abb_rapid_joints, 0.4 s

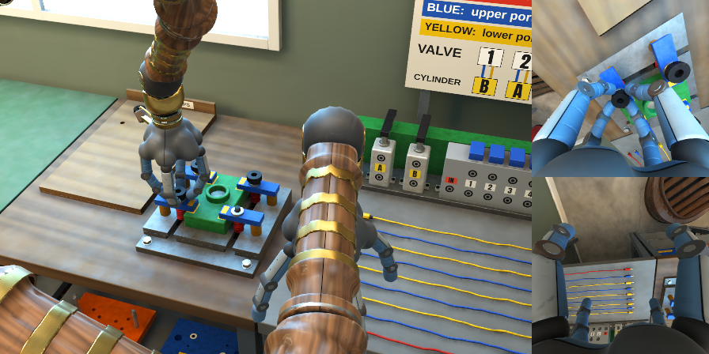R joints 47 66 -91 110 67 -97 -27, 621 -163 223, 0 0 -100, 0 100 0, 195, tips 0 -110 179, 109 0 179, 0 109 179, -109 0 179. L joints -32 100 139 123 -67 -44 149, 489 309 107, 0 1 -100, 41 91 1, 31, tips 0 25 180, 24 0 180, 0 -26 179, -26 0 180. Torso joints 524. Base. Camera 328 -757 952, 25 75 -61, 94 -34 -3
T_ROB_R: MoveAbsJ [46.5,66.2,-90.7,110.5,67.2,-97.4,-27.4], vmax, fine, tool0;
T_ROB_R: g_MoveTo 195.4;
T_ROB_R: Set_thumb [0.0,-109.6,178.9];
T_ROB_R: Set_index [109.4,0.0,179.0];
T_ROB_R: Set_middle [0.0,109.4,179.0];
T_ROB_R: Set_ring [-109.4,0.0,179.0];
T_ROB_L: MoveAbsJ [-32.1,99.9,138.8,123.0,-67.4,-43.8,149.5], vmax, fine, tool0;
T_ROB_L: g_MoveTo 30.9;
T_ROB_L: Set_thumb [0.0,24.6,179.7];
T_ROB_L: Set_index [24.4,-0.1,180.3];
T_ROB_L: Set_middle [-0.1,-25.9,179.3];
T_ROB_L: Set_ring [-25.6,0.2,179.8];
Set_torso [523.6];
Set_base [0.0,0.0,0.0];

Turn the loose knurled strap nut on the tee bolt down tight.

T_ROB_R: MoveAbsJ [46.5,66.4,-90.5,110.6,67.5,-97.6,-27.3], vmax, fine, tool0;
T_ROB_L: MoveAbsJ [-38.8,93.6,132.1,123.2,-66.2,-53.0,122.2], vmax, fine, tool0;
T_ROB_L: g_MoveTo 12.2;
T_ROB_L: Set_thumb [0.0,2.9,167.7];
T_ROB_L: Set_index [-5.4,0.3,161.3];
T_ROB_L: Set_middle [-0.2,2.6,162.4];
T_ROB_L: Set_ring [4.9,-0.2,161.1];
Set_torso [520.8];
Set_base [0.2,-0.1,0.0];
